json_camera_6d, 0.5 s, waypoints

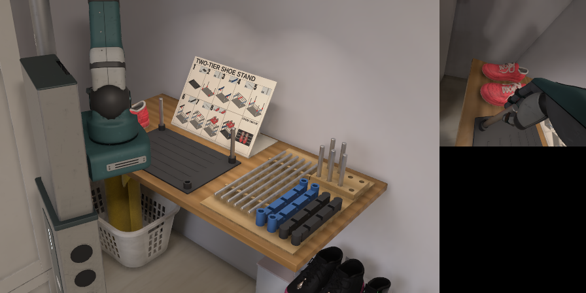R -386 -110 1818, -3 88 48, -15 -47 87, 6, tips 15 36 125, 25 57 126, 7 56 125. Base. Camera 929, 2 -88 -48
{"arm": {"position": [-0.386, -0.110, 1.818], "rotation": [-0.988, 0.047, -0.146, -0.151, -0.474, 0.868], "gripper": 0.006, "thumb": [0.015, 0.036, 0.125], "index": [0.025, 0.057, 0.126], "middle": [0.007, 0.056, 0.125]}, "base": [0.000, 0.000, 0.000]}

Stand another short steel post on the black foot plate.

{"arm": {"position": [-0.388, -0.100, 1.819], "rotation": [-0.987, 0.051, -0.154, -0.160, -0.474, 0.866], "gripper": 0.000, "thumb": [0.019, 0.057, 0.116], "index": [0.020, 0.040, 0.118], "middle": [0.007, 0.052, 0.124]}, "base": [0.000, 0.000, 0.000]}
